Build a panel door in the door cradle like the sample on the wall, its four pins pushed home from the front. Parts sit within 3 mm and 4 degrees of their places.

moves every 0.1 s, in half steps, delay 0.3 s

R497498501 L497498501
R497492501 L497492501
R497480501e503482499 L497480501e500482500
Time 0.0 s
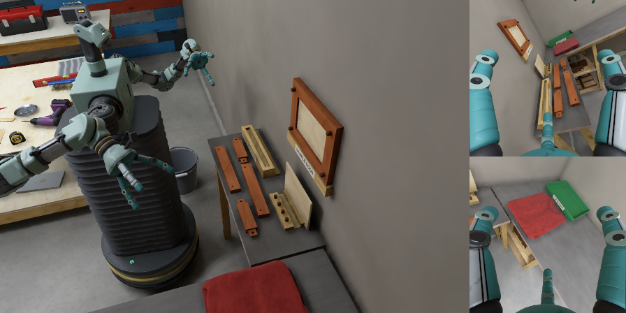C541 R434665415570550450439506421142t500418647i571541647m429541647e330659426 L457678610531507405405495469142t500582647i571459647m429459647e391723678

R497460501e503462499 L497460501e502464501
R497440501e503446499 L497442501e504446501
R497434501e503438499 L497434501e504440501
R497432501e503438499 L497434501e504438501
R498436499e503440499 L498436499e502440501
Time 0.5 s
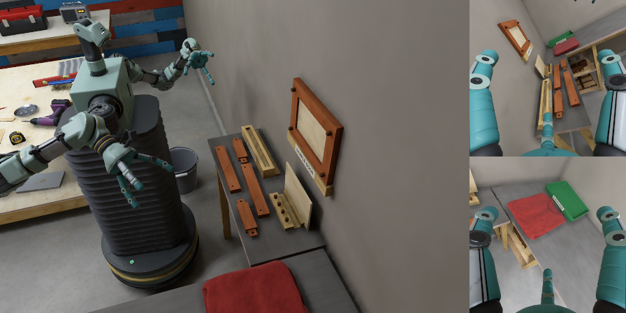C541 R434661415570550450439506421142t500418647i571541647m429541647e330655426 L457674610531507405405495469142t500582647i571459647m429459647e392719678

R498438499e500440500 L498440499e500442500
R498448499e500446500 L498448499e497446497
R497464501e498458499 L497464501e493460496
hold
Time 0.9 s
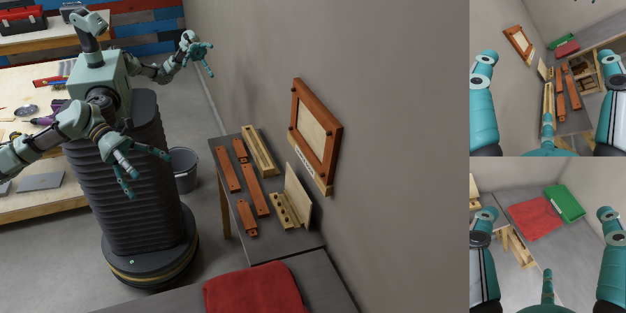C541 R434651415570550450439506421142t500418647i571541647m429541647e330646426 L457664610531507405405495469142t500582647i571459647m429459647e392709678

hold
hold
hold
hold
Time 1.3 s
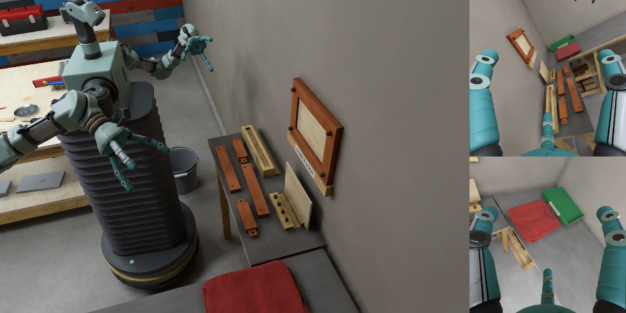C541 R434646415570550450439506421142t500418647i571541647m429541647e330640426 L457659610531507405405495469142t500582647i571459647m429459647e391704678

hold
R496496501 B501497500
B503489499
B506477498
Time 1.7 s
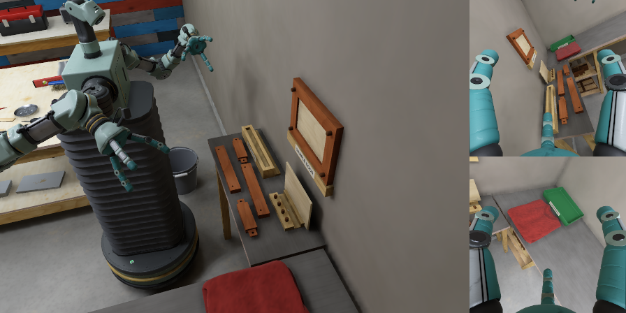C541 R434646415570550450439506421142t500418647i571541647m429541647e330641426 L457659610531507405405495469142t500582647i571459647m429459647e391705678

B508466497
B510457496
B512449496
B515442495
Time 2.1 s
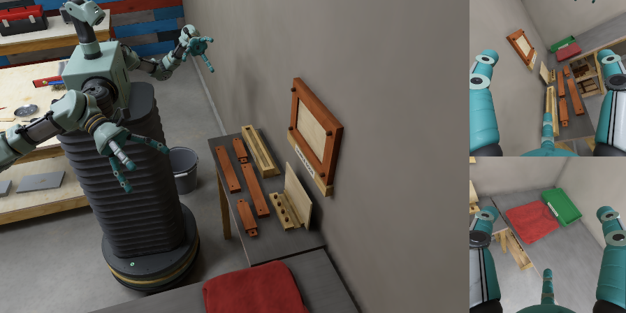C541 R436645409570550449439506421142t500418647i571541647m429541647e332641418 L460659604531506405405495469142t500582647i571459647m429459647e395704670

B516437495
B516434494
B516434494
B516435494
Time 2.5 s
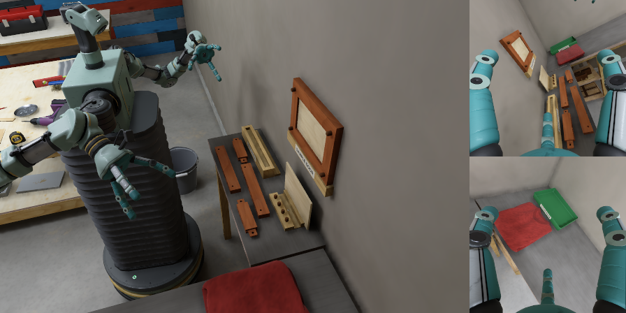C541 R444646385570550448437506422142t500418647i571541647m429541647e339640397 L470659579529507405405495470142t500582647i571459647m429459647e405704648

B515438495
B514442495
B512449496
B510458496
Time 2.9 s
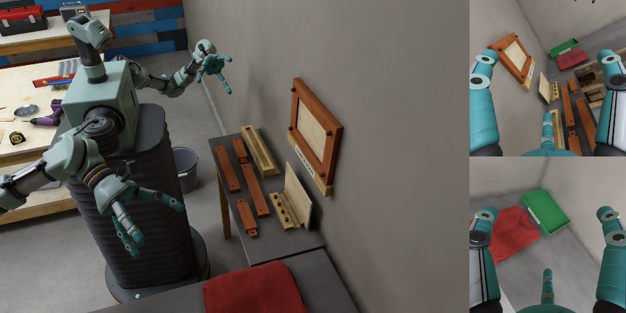C541 R452646357569550447436506423142t500418647i571541647m429541647e347641372 L481659551528507404404495472142t500582647i571459647m429459647e417704622

B508467497
B506478498
B503489500
hold
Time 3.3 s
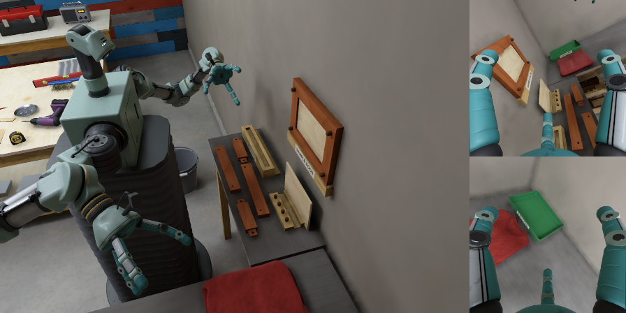C541 R457646337568550447435507424142t500418647i571541647m429541647e352640355 L488659531526507404404495473142t500582647i571459647m429459647e425705604

hold
hold
hold
hold
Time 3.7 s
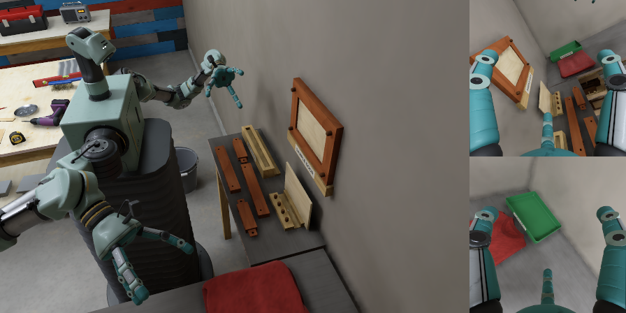C541 R457645338568550446435506424142t500418647i571541647m429541647e353640353 L489659531527507404404495473142t500582647i571459647m429459647e426705601

hold
hold
hold
hold
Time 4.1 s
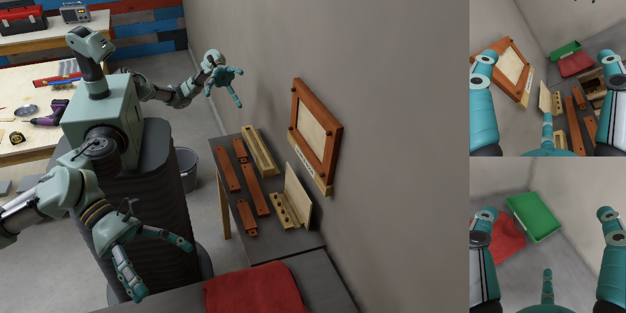C541 R457646337568550446435506424142t500418647i571541647m429541647e353640352 L489659530527507404404495473142t500582647i571459647m429459647e426704601

Rt500498498i499499499m501499499
Rt500499499i488493504m512493504
Rt500501499i484491505m516491505
Rt500503500i484491504m516491504
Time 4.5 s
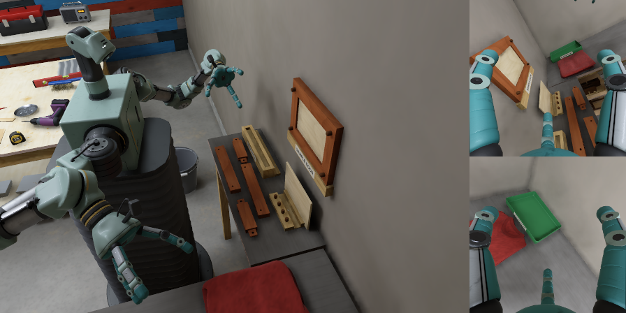C541 R457646337568550446435506424142t500418646i570541647m430541647e353641352 L489659531527507404404495473142t500582647i571459647m429459647e426704601

Rt500504501i484491503m516491503
Rt500505501i484491502m516491502
Rt500506501i484491501m516491501
Rt500505501i484491500m516491500
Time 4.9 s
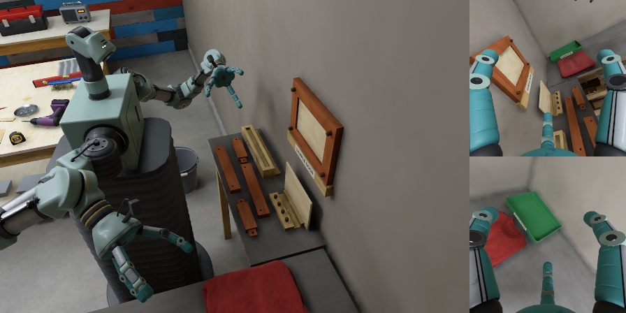C541 R457646337568550446435506424118t500420646i553530651m447530651e353640352 L489659530527507404404495473142t500582647i571459647m429459647e426704601

Rt500507501i484491499m516491499
Rt500508500i486492498m514492498
Rt500509500i487492498m513492498
Rt500508499i488493498m512493498
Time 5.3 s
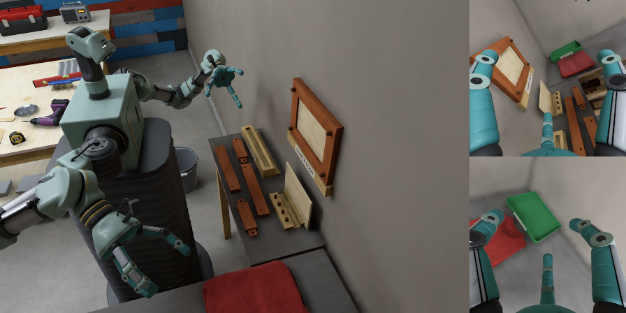C541 R457646337568550446435506424085t500427647i534520652m466520652e353640352 L489659531527507404404495473142t500582647i571459647m429459647e426704601

Ri489494498m511494498
Ri489494498m511494498
Ri489494497m511494497
Ri491494497m509494497
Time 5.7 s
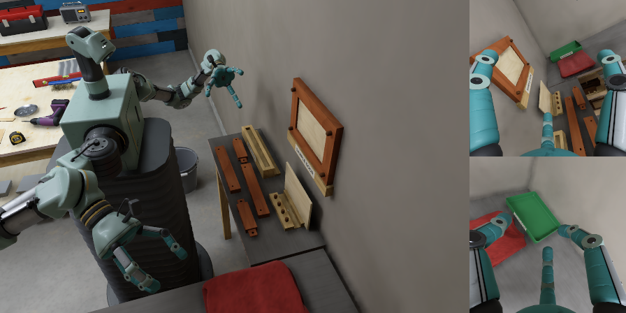C541 R457646337568550446435506424053t500438647i518510650m482510650e353640352 L489659531527507404404495473142t500582647i571459647m429459647e426704601

R496496501i494496498m506496498
hold
hold
hold
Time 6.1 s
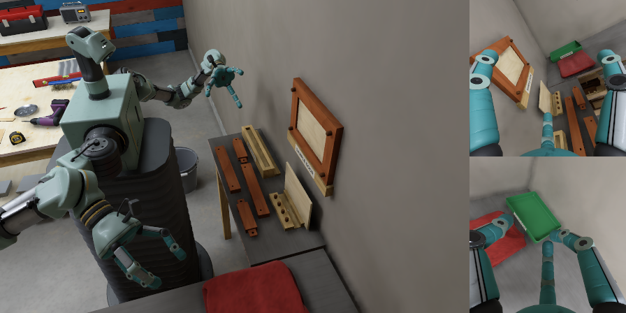C541 R457646337568550446435506424038t500438646i508505647m492505647e353640352 L489659531527507404404495473142t500582647i571459647m429459647e426704601

Lt500499499i499501499m501501499
Lt500493502i492505503m508505503
Lt500484505i484509505m516509505
Lt500482505i484509504m516509504
Li484509503m516509503
Lt500492501i484509502m516509502
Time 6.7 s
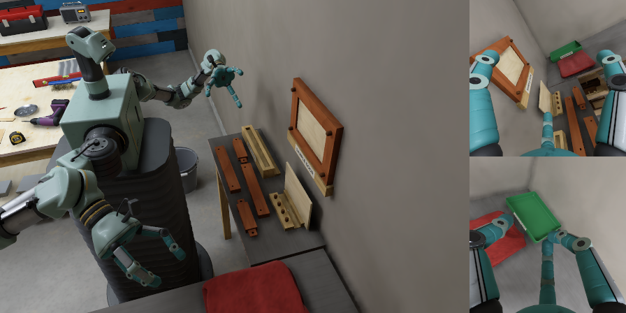C541 R457646337568550446435506424036t500438646i508504647m492504647e353640353 L489659531527507404404495473139t500578647i567461648m433461648e426704601

Lt500494500i484509501m516509501
Lt500494500i484509500m516509500
Lt500494499i485509499m515509499
Lt500493499i487508499m513508499
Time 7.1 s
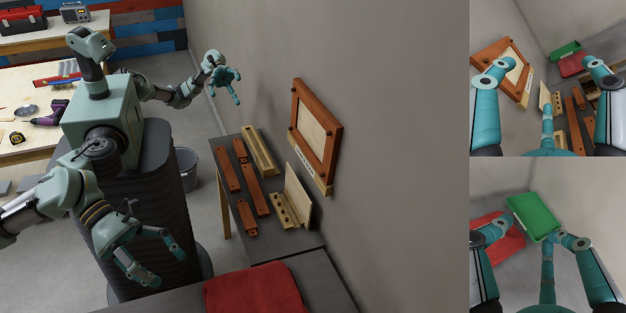C541 R457646337568550446435506424036t500438646i508504647m492504647e353640353 L489659531527507404404495473097t500561652i547473652m453473652e426704601

Lt500492498i488507499m512507499
Lt500491498i489506499m511506499
Lt500490497i489506498m511506498
Lt500491497i489506498m511506498
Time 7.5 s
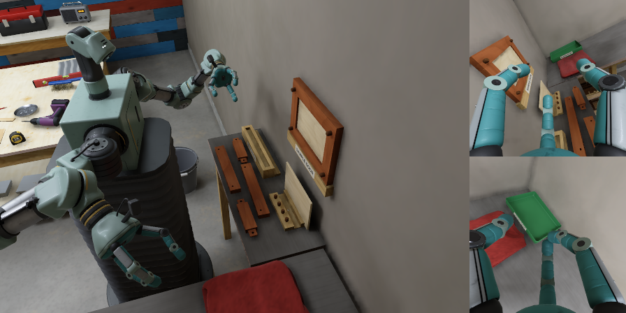C541 R457646337568550446435506424036t500438646i508504647m492504647e353640353 L489659531527507404404495473065t500553651i530483651m470483651e426704601

Li489506498m511506498
Li490506497m510506497
L497496501i491505497m509505497
L496496501
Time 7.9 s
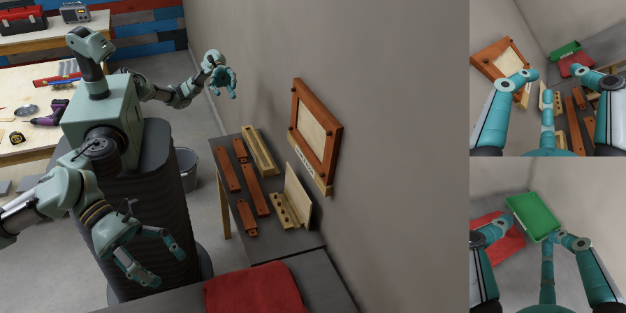C541 R457646337568550446435506424036t500438646i508504647m492504647e353640353 L489659531527507404404495473038t500541647i517490649m483490649e426704601

Li497502499m503502499
hold
hold
hold
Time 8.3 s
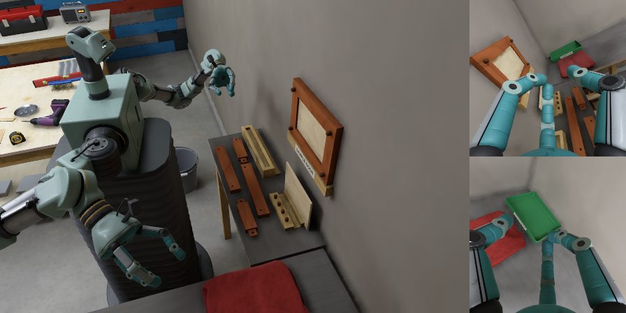C541 R457646337568550446435506424036t500438646i508504647m492504647e353640353 L489659531527507404404495473022t500539647i508495647m492495647e426704601

R506512514505492506500 L468510502502514521500
R516532528510480514500 L437522505501528542500
R530558550517464524500 L404532511502542568500
R542580572523450534500 L381530519501550582500
R546594599532438539500e552508468 L364518530501556595500
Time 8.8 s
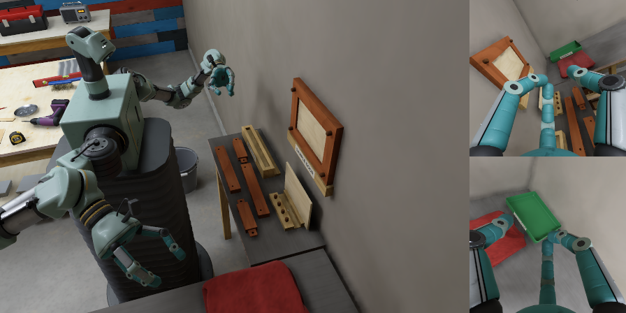C541 R457647338568551448437506423036t500438646i508504647m492504647e353641352 L487659530524508403403491476022t500539647i508496647m492496647e425703602

R543598621538428539500e565512466 L356502542498560604500
R538590638545422535500e572524464 L360480552496560612500
R529580652549418530500e576530465 L369458557491556615500
R520564662555418526500e580532467 L389440553485550613500
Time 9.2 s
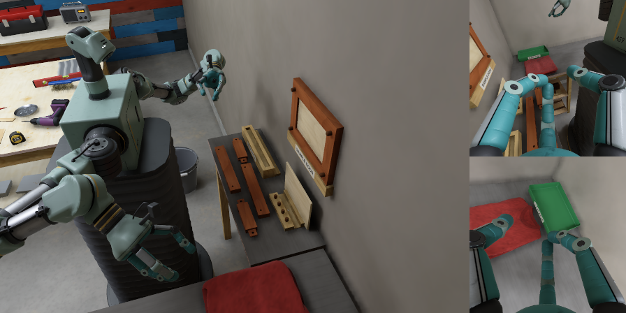C541 R465662352567571479462509408036t500438646i508504647m492504647e360641348 L465664534488511401418443503022t500539647i508496647m492496647e419700608

R514548668558418521500e586534468 L415430542481540607500
R504528671563422518500e589532472 L455432517477524598500e463504505
R498514671569426516500e592530475 L492440493475508586500e458514499
R493496666571434514500e591524477 L524454472478492571500
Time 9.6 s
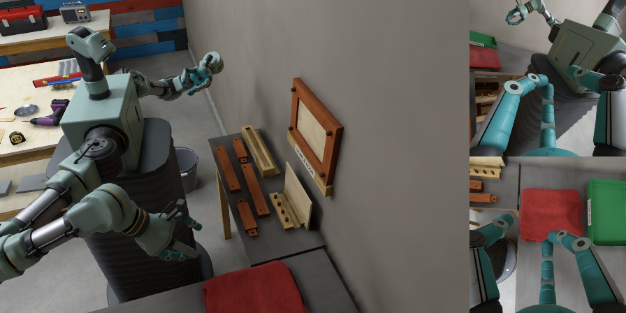C541 R469673374556580521496528404036t500438646i508504647m492504647e372646343 L448658541463492407461411523022t500539647i508496647m492496647e411699612

R490482658573442515500e591522483 L543468457479478558500
R489470648574452517500 L556482451484468545500
R487462639574460519500 L565492447486460538500
R491458627570470524500 L569500448490456530500
